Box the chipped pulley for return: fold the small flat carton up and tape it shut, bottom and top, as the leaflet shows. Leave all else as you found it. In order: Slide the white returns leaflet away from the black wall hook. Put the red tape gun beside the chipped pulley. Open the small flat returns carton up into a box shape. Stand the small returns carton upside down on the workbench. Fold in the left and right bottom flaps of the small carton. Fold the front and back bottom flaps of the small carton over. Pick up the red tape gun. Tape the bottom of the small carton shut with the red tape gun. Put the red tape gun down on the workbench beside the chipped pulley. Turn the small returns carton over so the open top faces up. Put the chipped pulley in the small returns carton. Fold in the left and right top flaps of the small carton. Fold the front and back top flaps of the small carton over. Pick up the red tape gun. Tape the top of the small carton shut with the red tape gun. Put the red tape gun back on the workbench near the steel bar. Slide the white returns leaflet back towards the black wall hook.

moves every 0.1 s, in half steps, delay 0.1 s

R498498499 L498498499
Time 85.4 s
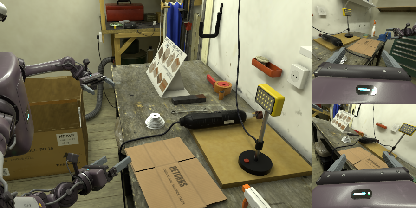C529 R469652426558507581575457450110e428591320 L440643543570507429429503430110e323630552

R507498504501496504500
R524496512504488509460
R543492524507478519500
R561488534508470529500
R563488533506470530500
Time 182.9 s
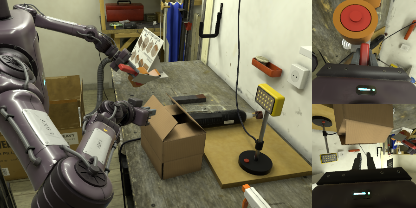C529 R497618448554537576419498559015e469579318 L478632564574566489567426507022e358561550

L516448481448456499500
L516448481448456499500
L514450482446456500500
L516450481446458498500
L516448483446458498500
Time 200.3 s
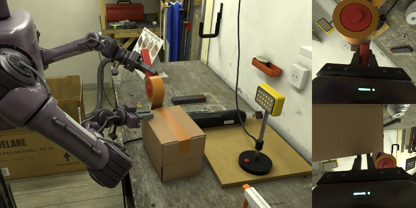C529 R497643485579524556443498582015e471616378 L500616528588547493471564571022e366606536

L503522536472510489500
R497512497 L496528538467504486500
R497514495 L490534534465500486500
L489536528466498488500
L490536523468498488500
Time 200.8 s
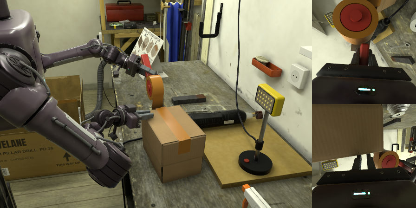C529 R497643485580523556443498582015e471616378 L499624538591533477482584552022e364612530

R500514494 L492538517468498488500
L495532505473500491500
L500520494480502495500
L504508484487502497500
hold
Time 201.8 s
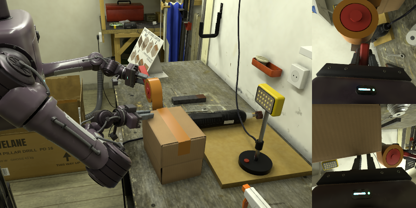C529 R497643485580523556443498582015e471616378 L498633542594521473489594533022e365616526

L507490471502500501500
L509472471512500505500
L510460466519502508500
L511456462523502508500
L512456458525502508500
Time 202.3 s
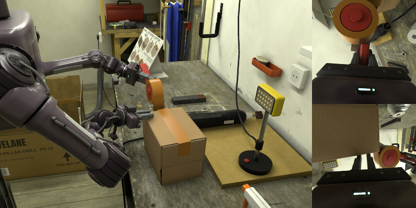C529 R497643485580523556443498582015e471616378 L499630537593528476484589544022e365615527

L514458457525500510500
L514462457523500510500
L513464455523502508500e526480526
L514466453525502508500
L513468455523500508500
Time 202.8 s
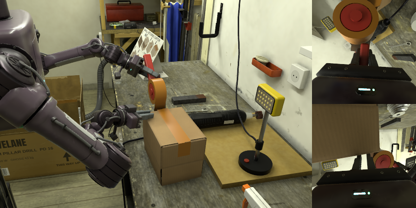C529 R497643485580523556443498582015e471616378 L503620527588545487475568569022e370608535

L508478469511500503500
hold
hold
hold
L495494503491500498500
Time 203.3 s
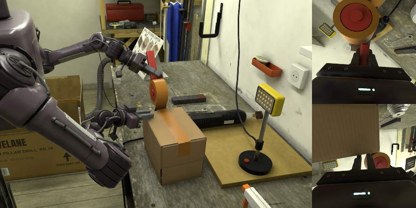C529 R497643485580523556443498582015e471616378 L505617523587549492473560576022e373607537

R498512494 L490492517489500497500
R498500492 L484490539489498497500
R496486493 L478486558491500496500
R490472494 L476470560499502496500
R481464491 L478454551512506497500
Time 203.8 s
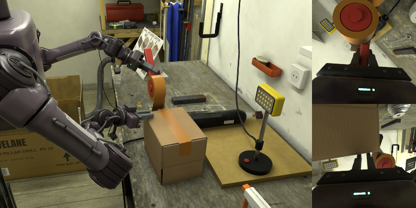C529 R497642484579525556443498582015e471616377 L502615531588546488475566571022e369605537

R474460486e484510496 L481460536532514496500
R474458480498500501500e476518488 L485476522550524493500
R486466471494494502500e491510465 L486492516556528493500
R498474461491486504540e513490441 L486500518557528495500
R509486456489482505540e529468420 L486508518557528495500
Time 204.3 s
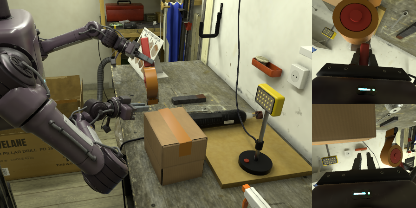C529 R492632480577528557440500580015e470617369 L497609542587547489494533594022e363594543

R516496459489482505540 L488510516552526495500
R511500472492490502540 L491508506532516496500e498508494
R501500487496496501538 L494500500510506499500e514542482
Le525556477
Le528556474
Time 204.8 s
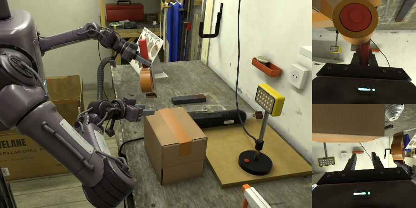C529 R494631473570535563432504573059e473612357 L495611545587549491509502600022e363598541

Le532556471
R499498496502500499509 Le533552469
R504500484498496501500 L495502497514508498500e519532478
R512502468490488503500 L491512504538520496500
R517500456489480505500 L486518508555528496500
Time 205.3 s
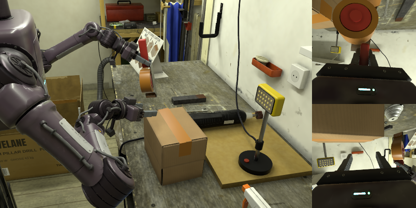C529 R495631472569535563431504573070e474610355 L495611546587549491512498599022e369608535

R518502452489478505500 L486518508559530497500
R516504452487478505500 L486518510557530497500
R519504454487478505500 L487520512557530497500
R519504456487478505500 L487520512557530497500
R521504455489478505500 L486520510558530499500
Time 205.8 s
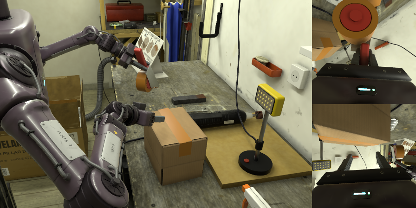C529 R501632460553547571418509556070e472594329 L492618550586550494538443573022e361602537

R521504453489478505500 L486518510558532499500
R523504453489478505500 L486518510558532499500
R523504455489478505500 L484518508558532499500
R524502457491478504500 L484518508558532499500
R524502458491476504500 L487518512558532499500
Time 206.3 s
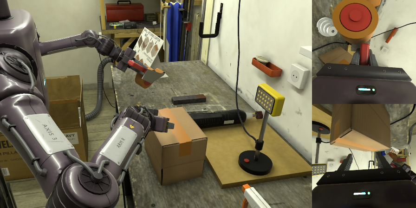C529 R508633448536556574408510537070e470582320 L489625553585552496552417519022e356595539

R526502458490476503500 L487520512558532501500
R528502457492478502500 L486518510560532501500
R529502459493478504500 L486518510560532501500
R529500459493476504500 L486518510558532501500
R529500459493476504500 L486518510556534502500
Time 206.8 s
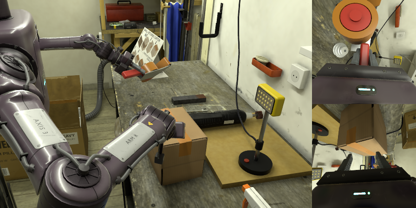C529 R516634437517563576401509515070e470577318 L486631557584554499549424458022e353587542

R531504461493476504500e518486512 L484518510558534501500
R532506463495476503500 L485518512558532501500
R531512467495476503500 L487518512558532501500
R528522474495478505500 L487518512558534501500
R526532487497478505500 L484518510557534504500
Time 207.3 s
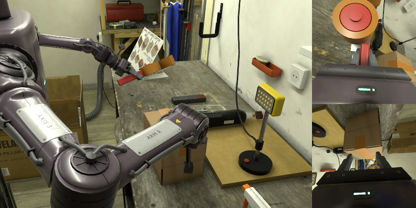C529 R524636428499567574400506494070e474575322 L483637560583556501531456416022e352581544

R518542497497476503500 L485518512557534504500
R510546508497476503500 L478532520545530507500
R504546515497476505500 L466556530525524516500
R501542518497482503500 L456570536512518522500e529484515
R503538518498492501500 L455572543506514521500e524524504
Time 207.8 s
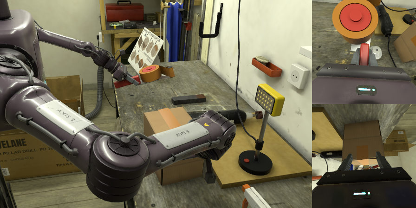C529 R529647429480569570404501471070e484578336 L478647565578562501503497400022e356572548

R500538516 L452574537502514522500e527544501
R501534512 L452574537502514522500
R502526508 L461578531500510516500
R502518506 L476582519500506506500
R501512504 L488580509
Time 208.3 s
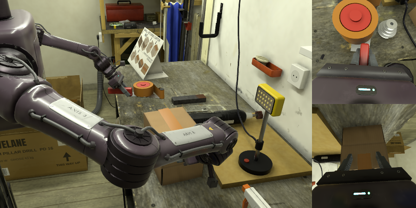C529 R530657434477569568405500468070e487582345 L465672578561579492490498401022e364586547

L494568502
R497500497 L498552499
L499534496
L499522496
L497516497
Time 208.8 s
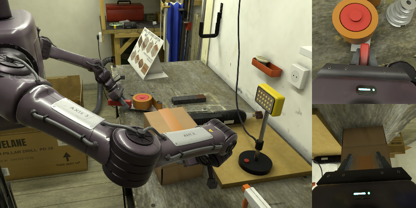C529 R530659435477569568405500468070e487582345 L465689579561579492489498401022e370595544

L499512496
hold
hold
hold
hold
hold
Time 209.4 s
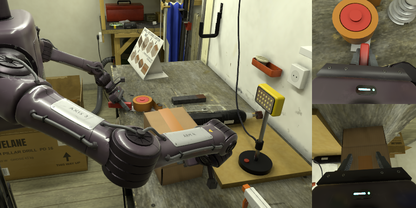C529 R530659435477569568405500468070e487582346 L465691579562578493489499401022e371596544

R497496497
hold
hold
hold
L497496497499500498500
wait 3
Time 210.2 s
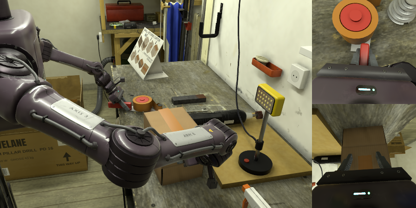C529 R530658435477569568405500468070e487582345 L465691579562578493489499401022e370596544

L497494497
hold
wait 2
L499498498502500499533
L499500498500500500500
L499502496
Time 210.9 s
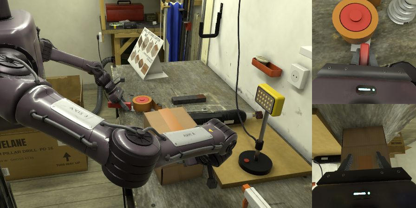C529 R530658435477569568405500468070e487582345 L465691579561579493489499401022e371596544

L499504496
hold
hold
hold
hold
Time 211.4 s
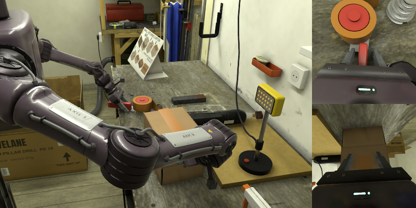C529 R530658434477569568405500468070e487582346 L464691578562578492489499401054e371596544

L497500503
L481476505
L465446507
L459424502
L464416495500500500515
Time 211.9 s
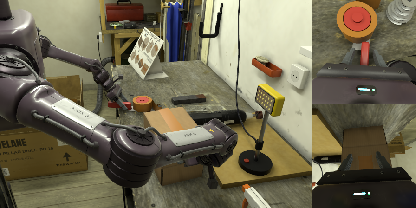C529 R530659435477569568405500468070e487582346 L461686580561579492489499401055e366591545

L484418477496498501500
L508428459490496501500
L525454446472484503500
L534480441454474508500
L538490440445468510500
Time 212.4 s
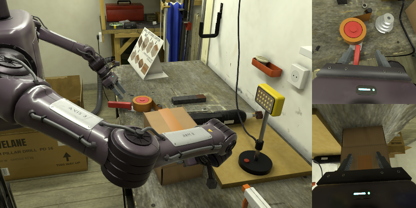C529 R530658434477569568405500468070e487582346 L461667571560578486499484401070e360576549

L538490438443468513500
L535490437444470517500
L537490436445470519500
L538490438446470522500
L538492438446472524500
